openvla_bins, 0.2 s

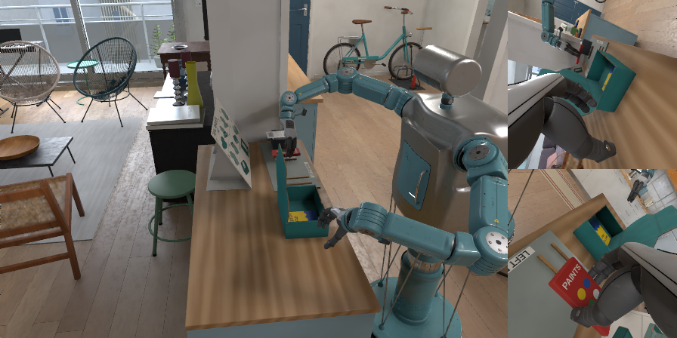R 148 -78 1643, -12 86 49, 9 50 -86, 50, tips 15 13 125, 21 79 125, 5 79 125. L 213 194 1117, -43 69 58, 1 65 -76, 62, tips 15 -8 124, 21 -85 125, 4 -86 125. Base. Camera 1737, -2 -86 -50

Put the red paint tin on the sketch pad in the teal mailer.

143 144 96 128 131 130 93 128 128 128 128 128 128 128 128 128 128 128 128 128 128 128 166 128 128 128 128 128 128 128 128 128 128 128 128
